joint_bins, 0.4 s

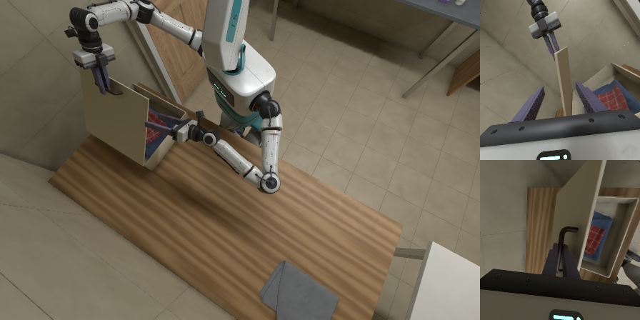R joints 133 38 -100 71 111 -93 104, 559 -235 378, 39 15 -91, -85 -32 -42, 12. L joints 71 51 -62 132 -144 27 12, 471 -22 321, 55 -84 0, -66 -43 -61, 80. Torso joints 269. Base. Camera 462 571 1119, -19 -27 -94, -79 62 -1

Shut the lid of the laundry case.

129 132 128 135 128 128 131 18 128 168 128 148 142 107 128 229 128 128 128 128
